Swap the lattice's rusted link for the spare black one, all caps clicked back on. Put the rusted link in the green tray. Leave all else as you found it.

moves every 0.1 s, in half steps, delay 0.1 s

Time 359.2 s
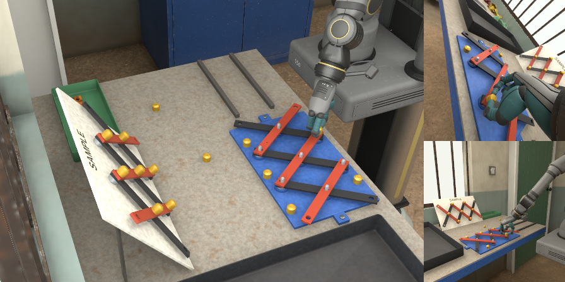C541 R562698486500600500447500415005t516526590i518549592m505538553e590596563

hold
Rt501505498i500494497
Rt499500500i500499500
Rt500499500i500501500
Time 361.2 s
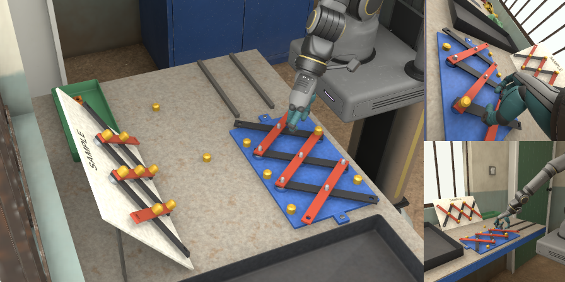C541 R547693483500600500447500415016t514519591i514560591m505536562e584597561

R365508486
R390522489
R426544493
R461556499
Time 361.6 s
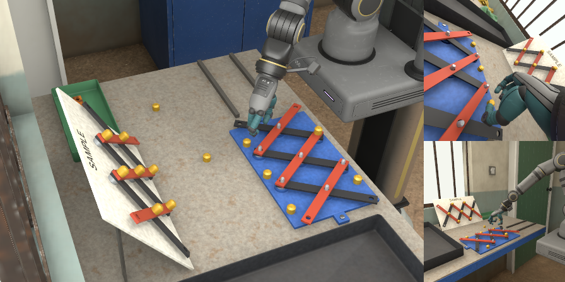C541 R527695481501600500447501415016t514519591i514560591m505536562e570602558

R485556499
R495542502
R497526501
R499512502
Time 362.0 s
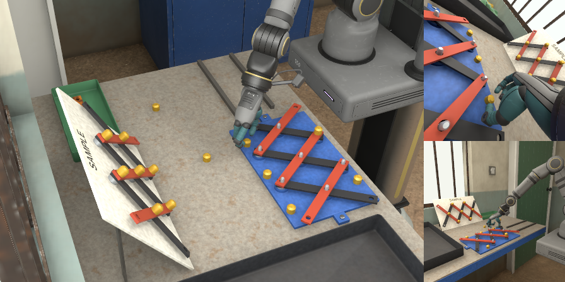C541 R524703481500600500448500415016t514519591i514560591m505536562e567604555

hold
hold
hold
R500498500t501505500i501495500
hold
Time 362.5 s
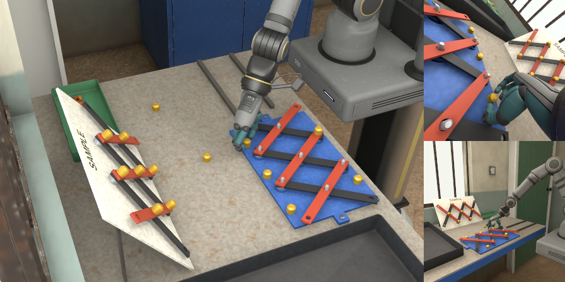C541 R524704481500600500448500415015t514520591i514559591m505536562e567605554

Ri500495500
Ri500495500
Rt500501500i500495500
Rt500502500i501495500
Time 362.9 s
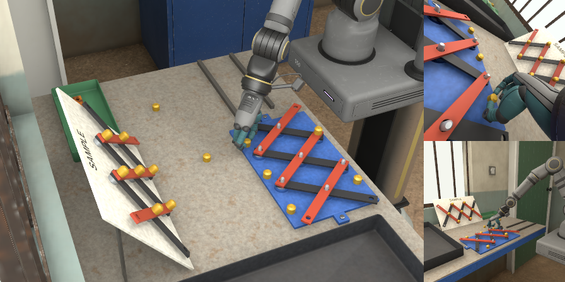C541 R524704481500600500448500415007t515524591i515552592m505536562e567604554

Rt500501500i500499500
Rt500502498i501497498m500500499
Rt500506496i501493496m500500497
Rt501510495i502490494
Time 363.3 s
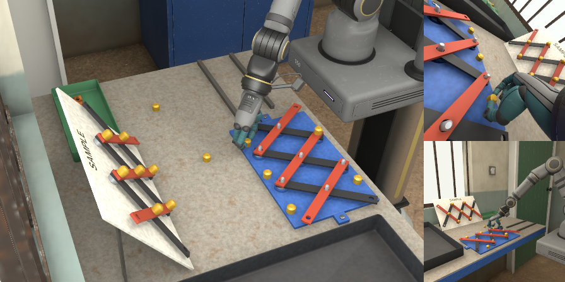C541 R524704481500600500448500415005t515525590i515550591m505536561e567604554

Rt501509496i502491495m500500497
R499498502t501510496i502490495m500500497
R499484502
R501466503m500500497
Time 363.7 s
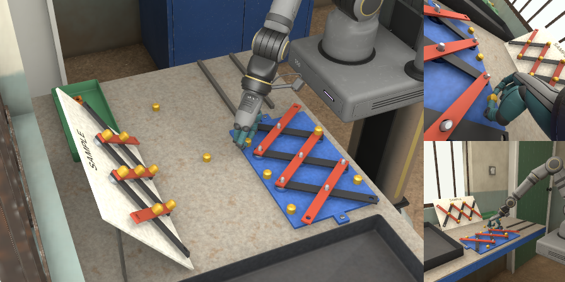C541 R524703481500600500448500415005t515526590i516550591m505537558e567604554

R512448508
R526438515
R552450530m500500498
R573468542
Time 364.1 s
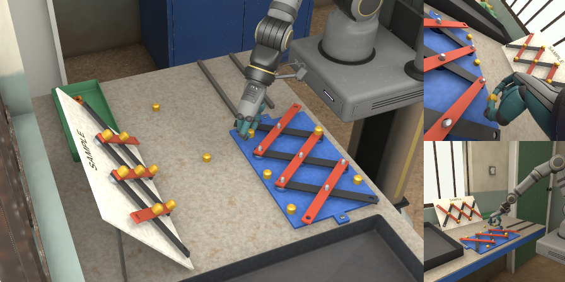C541 R527695482500600500448500415005t515526590i516550591m505537555e572601559

R581486548
R576498545m500501498
R556508536
R538516523
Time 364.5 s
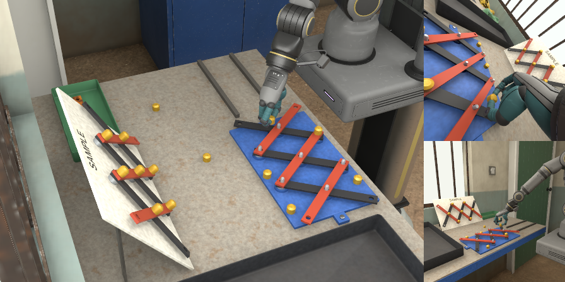C541 R539694489500600500447500415005t515526590i516550591m505537553e583597564

R520516514
hold
hold
hold
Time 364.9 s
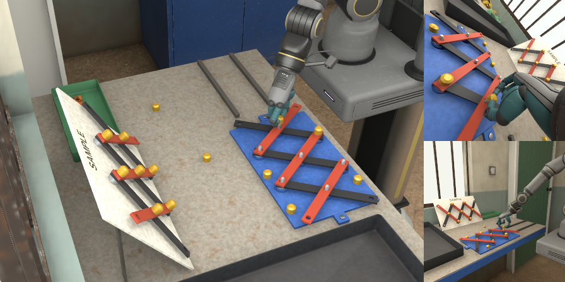C541 R542696491500600500448500415005t515526590i516550591m505538553e584597564

hold
hold
hold
R496500500500502500500
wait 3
